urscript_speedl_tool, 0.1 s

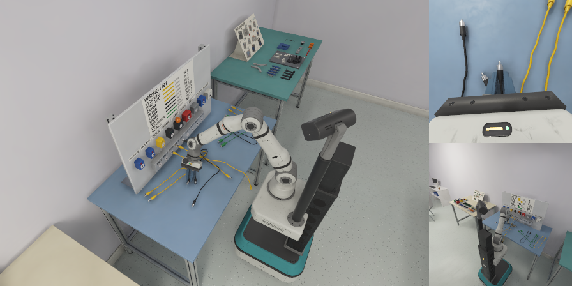R -146 1228 888, -18 88 -44, -93 0 37, 13. Base. Camera 1254, 0 72 69, 100 0 0

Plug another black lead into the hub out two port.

speedl(in_tool([0.060, 0.022, -0.215, -0.17, -0.11, 0.41]), a=5)
rq_move(255)
set_base([0.000, 0.000, 0.00])
